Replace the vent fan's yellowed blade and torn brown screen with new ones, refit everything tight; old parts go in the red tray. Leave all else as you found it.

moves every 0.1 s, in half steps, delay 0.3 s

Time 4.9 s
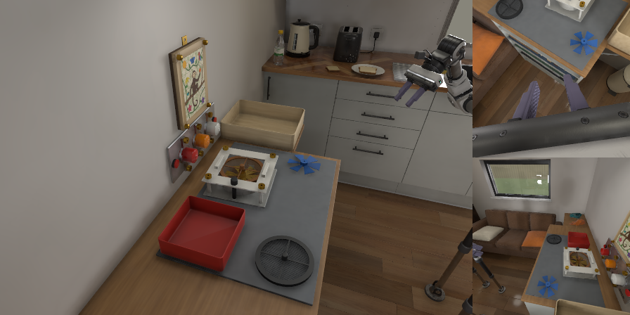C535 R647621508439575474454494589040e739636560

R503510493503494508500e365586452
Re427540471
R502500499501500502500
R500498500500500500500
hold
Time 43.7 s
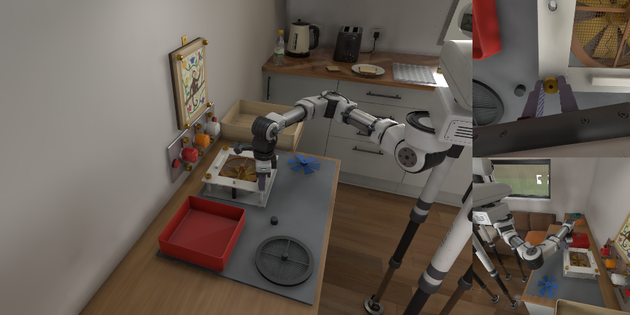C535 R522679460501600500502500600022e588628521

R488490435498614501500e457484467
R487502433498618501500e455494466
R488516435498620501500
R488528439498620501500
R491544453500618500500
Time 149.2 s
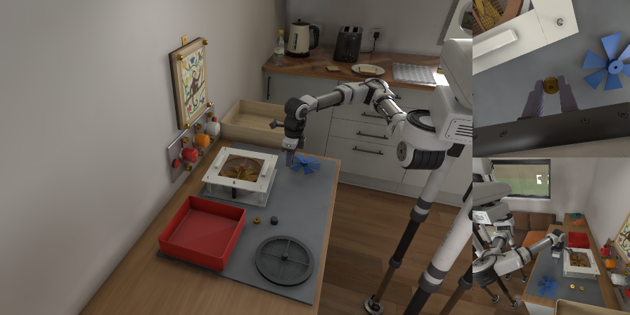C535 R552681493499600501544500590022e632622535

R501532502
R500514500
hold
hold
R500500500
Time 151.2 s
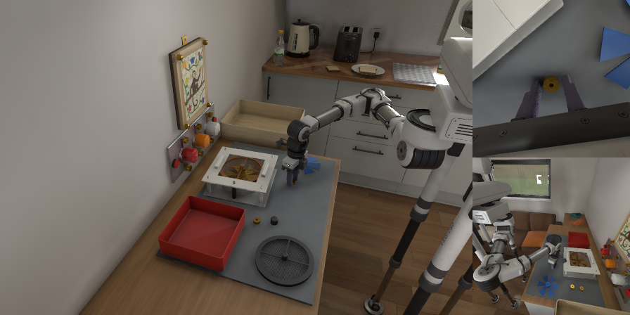C535 R554697490500600500563500578034e633630535

R418434485500580500500
R397462483500580500500
R397484483500578500500
R415496488501578502500
R441500490500568503500
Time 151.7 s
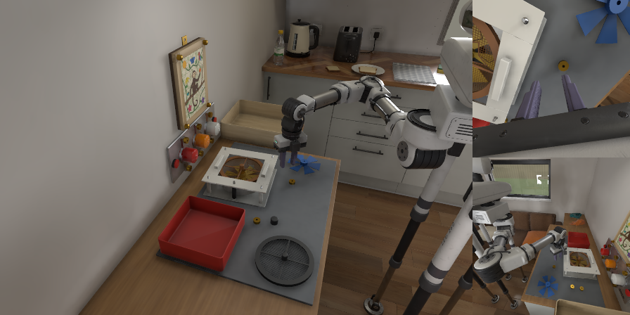C535 R545675488500600500595500531034e624618533

R472502495500538503500
R493502500501512502500
hold
R500500500500500500500
R500506500
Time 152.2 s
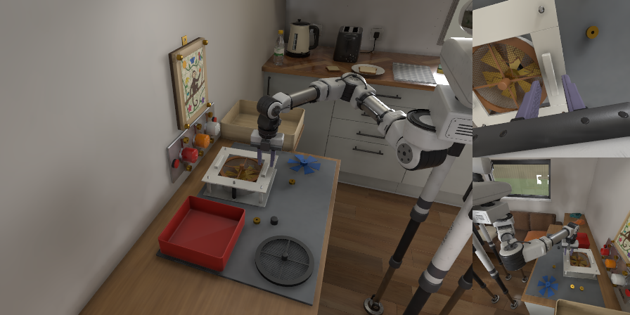C535 R527673485500600500596500473034e606614528

R500520500
R500532500
R500536500
R502530499500502500500
R502516499
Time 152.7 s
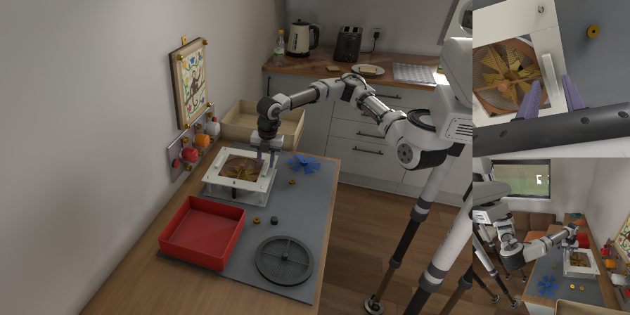C535 R526675485500600500596500472034e606614528

hold
hold
R500500500500500500466
hold
hold
hold
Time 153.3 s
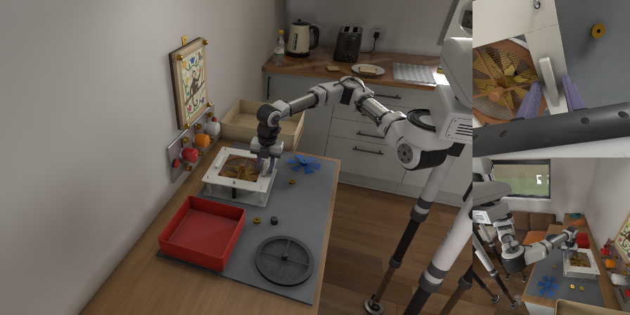C535 R527681485500600500596500471034e606617529

hold
hold
R500498500
R500490500
R500482500e500500500
R500476500
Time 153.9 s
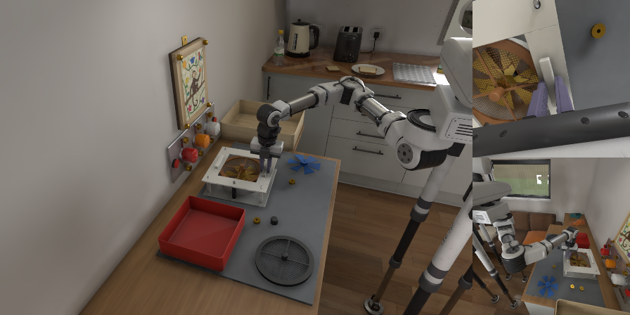C535 R527681485500600500596500471013e606617529

R499472498500496503500
R499464491500486503500
R498462470501478502500
R495472435501472502500
R493486404501470502500
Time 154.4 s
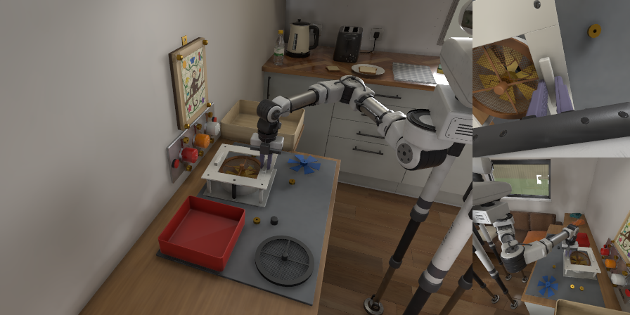C535 R527676485500600500596500473013e606616529

R491494391500468500500
R491498388500468500500
R492500390498468501500
R492500390500468503500
R491498391500468503500
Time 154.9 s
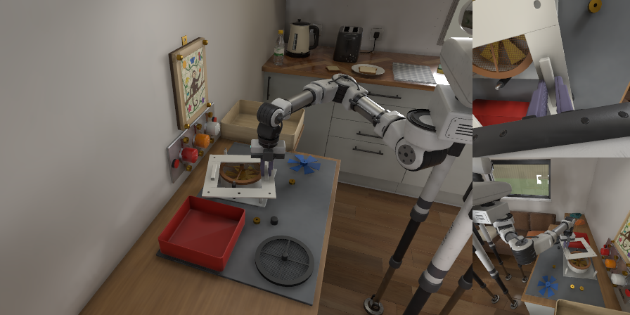C535 R525671464500600500600500499013e596613524

R489498389500468500500
R492498390500468500500
R492498390498468501500
R491498391500468503500
R489498389498470501500
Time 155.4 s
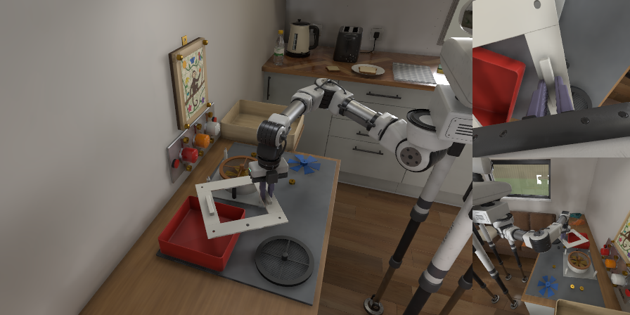C535 R524671435501600500596499528013e578612511

R491498388498468501500
R492498390498468501500
R492498390500468503500
R492498390500468503500
R491498388498468501500
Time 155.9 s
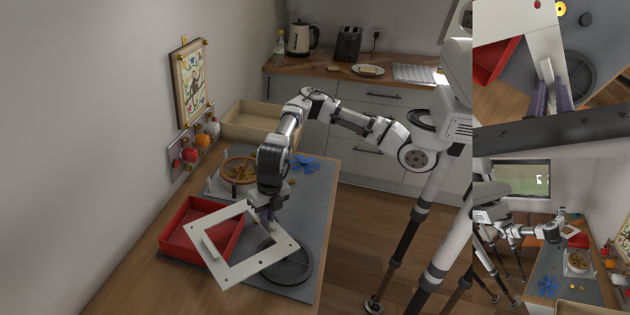C535 R522671406501600500584499555013e561612491

R491502391498468501500
R491510391498470501500
R492530403498470501500
R493558426497468502500
R494584455497468502500
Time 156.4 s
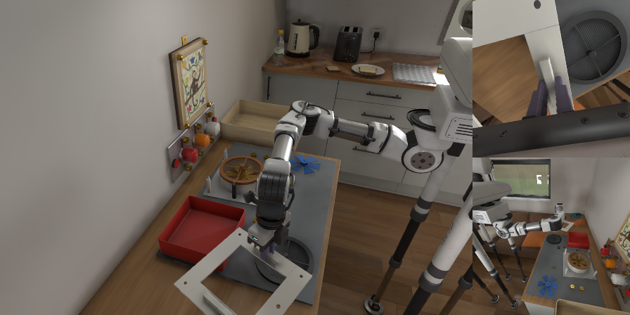C535 R520672378500600501564499577013e551614466

R496598481498468501500
R496596495498472501500
R500574500498482501500
R500548500498492501500
R500528500
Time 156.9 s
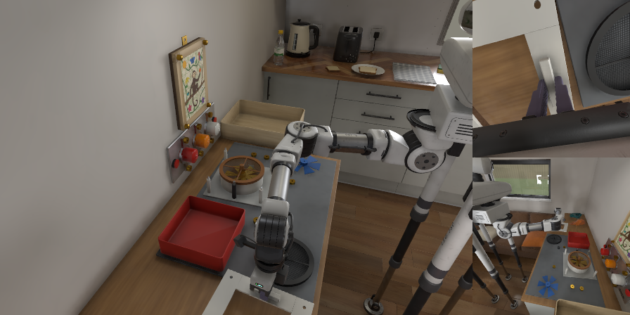C535 R519691364500600500540499592013e547623450

R500518500
hold
hold
hold
hold
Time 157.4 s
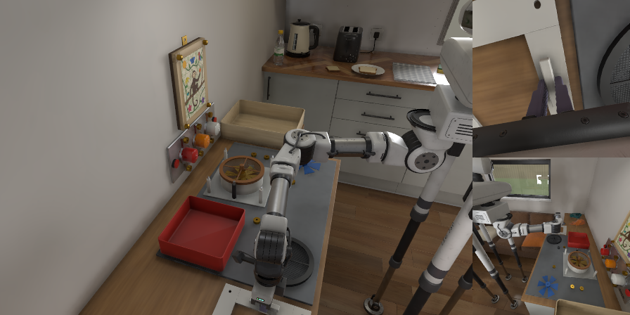C535 R520701364500600500534500594013e547630449

hold
R500502500
hold
R500504500
R500506500
R500500500
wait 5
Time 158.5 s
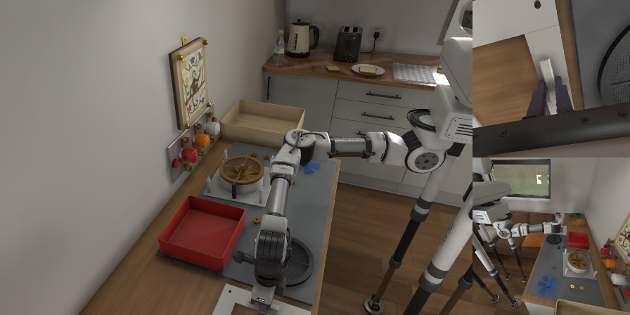C535 R519701364500600500534500594013e547630450

R500500500500500500521
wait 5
R500496500
R500472500500504500500
R500442503500514500500
R498412518500532500500
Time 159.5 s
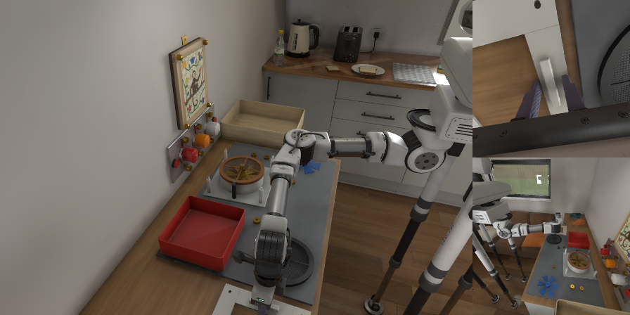C535 R519701364500600500534500594034e547630450

R499398540499548498500
R494408571499558498500
R491430597500560500500
R489458614502560499500
R489476621500560500500
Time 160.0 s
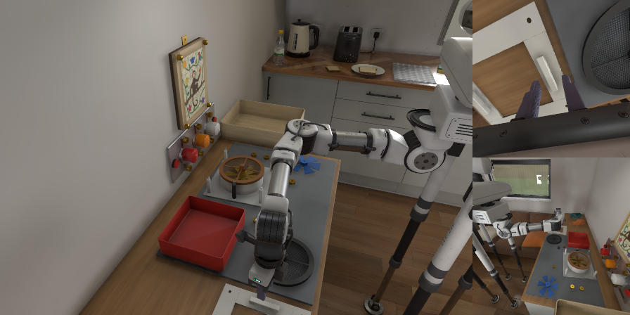C535 R519685368500600500553500585034e548621454

R488492627500560500500
R486498628500560500500
R488500627502560499500
R488500627502560499500
R488500627500560500500
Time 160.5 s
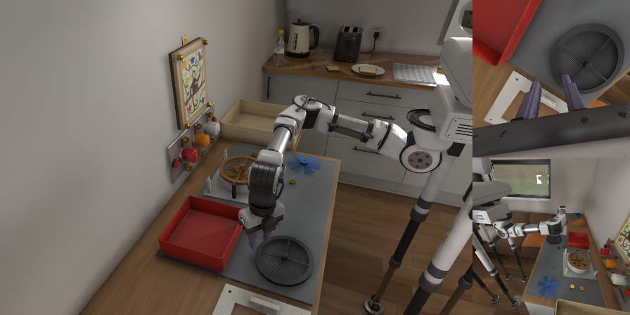C535 R516674396499600500589501545034e555613479

R487502625500560500500
R487500625500558500500
R487500625500558500500
R488500627500560500500
R488500627500560500500
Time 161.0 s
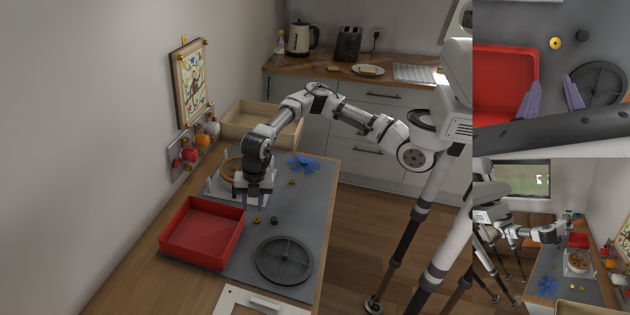C535 R512674429499600500600501492034e569612501

R487500625500560500500
R487500625500560500500
R487500625502560499500
R488500620502558499500
R490504599500558500500
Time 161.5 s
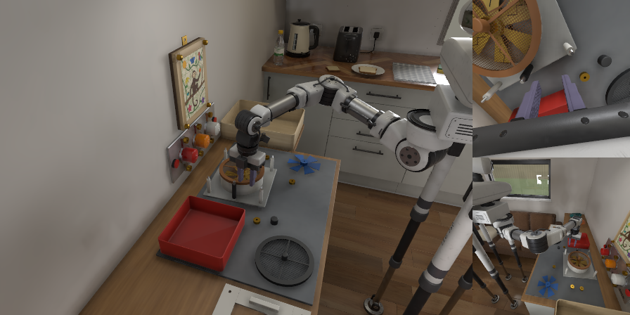C535 R508674462499600500581500442034e583611514

R493508572500556500500
R496508540501536502500
hold
hold
hold
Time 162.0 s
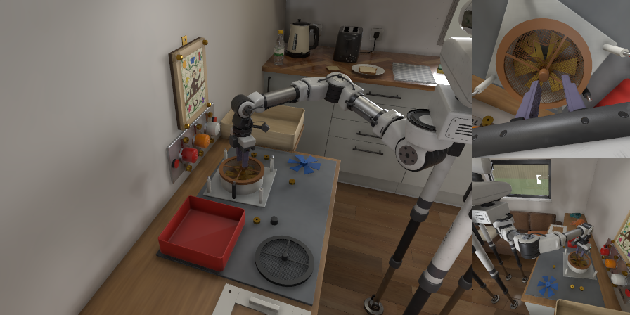C535 R505675490500600500540499408034e590611520

R500514500
R500526500
R502534499499500498500
R502530499e498524504
R501520502
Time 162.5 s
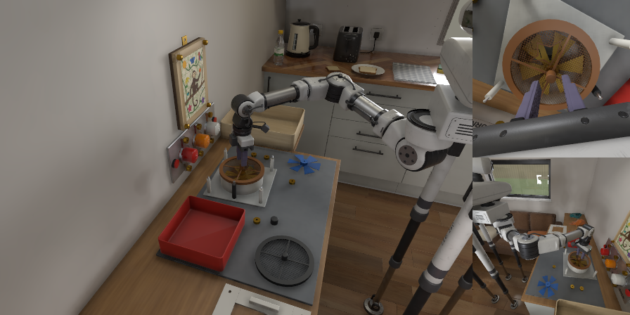C535 R505676492500600500535500406034e591611520

hold
hold
hold
R500500500500500500466
hold
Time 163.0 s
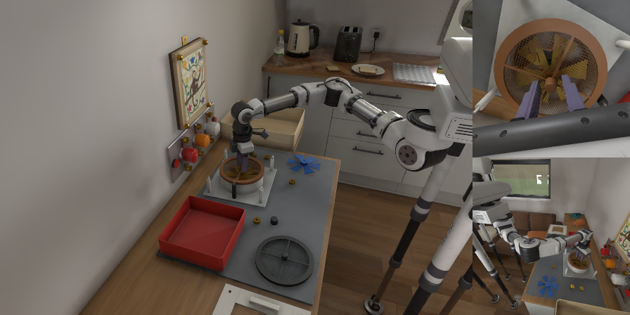C535 R505682492500600500535500406034e590615521

hold
hold
hold
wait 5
R500494500
R500484500
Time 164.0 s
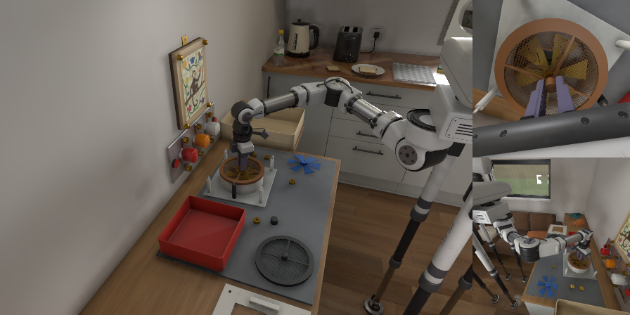C535 R505682492500600500535500406016e591615521

R499466498500506500500
R498448494500518500500
R486446471500532500500
R468462432500544500500
R452482399500550500500
R445494389501552502500
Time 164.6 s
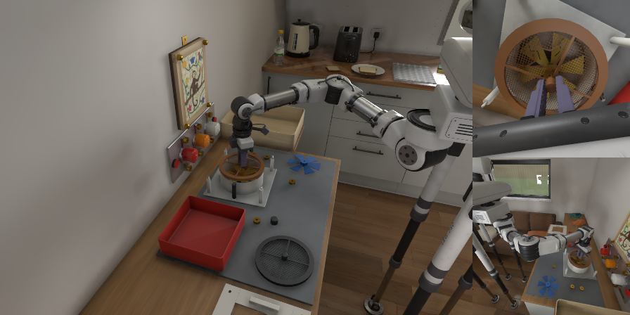C535 R505676491500600500530500405016e591612520

R447498388501554502500
R447500388498554501500
R447500388498552501500
R447500388500552500500
R447498388500554500500
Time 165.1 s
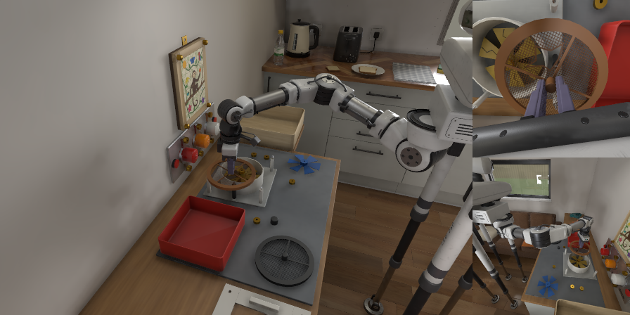C535 R494671468500600500486501401016e575607507

R447498388498554501500
R446502391500552503500
R447510393500552503500
R456522408500552500500
R471536439500554500500
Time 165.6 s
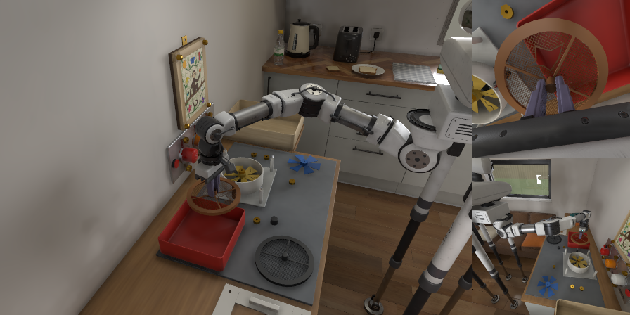C535 R480671438501600500442500419016e559608484

R485534472500542500500
R493520490498520501500
hold
hold
hold
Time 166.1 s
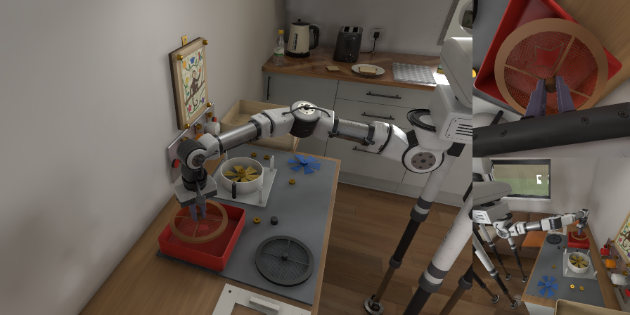C535 R471677419501600500412501452016e550614463

R513500511
R524500520501502502500
R520498518
R506498505500500500500
hold
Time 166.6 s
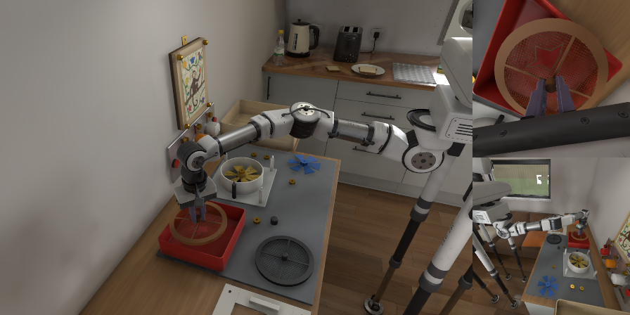C535 R472678419500600500411500454016e550614464

hold
R501520502
R501542502
R500560500
R499562498
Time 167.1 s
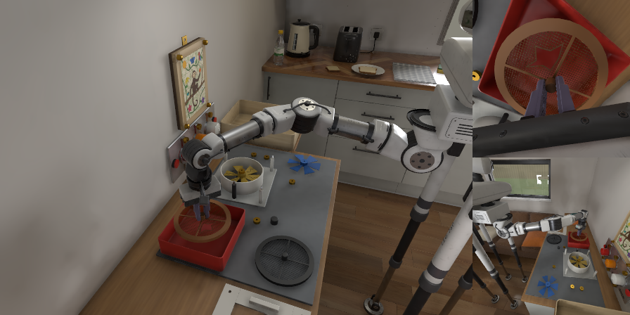C535 R474677421500600500411500454016e552612468

R499556498
R498548501
R500534500
R500522500
R500510500
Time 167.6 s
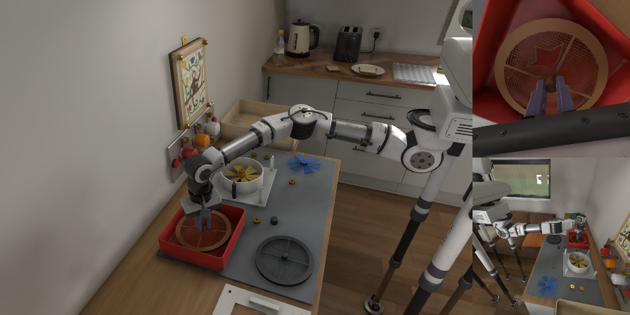C535 R474691421500600500411500454016e551619468

hold
hold
R500500500500500500524
hold
hold
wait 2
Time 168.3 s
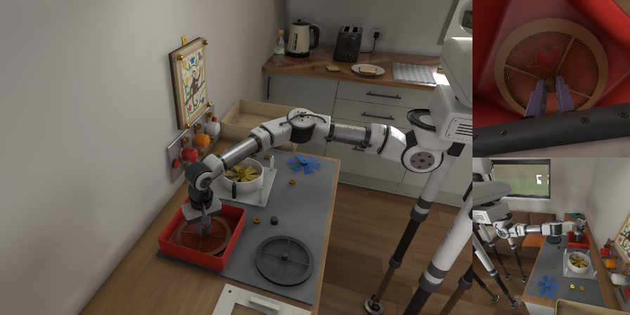C535 R474696421500600500411500454016e550622468

hold
R500494500
R500468500500506500500
R502438503500514500500
R509410516500530500500
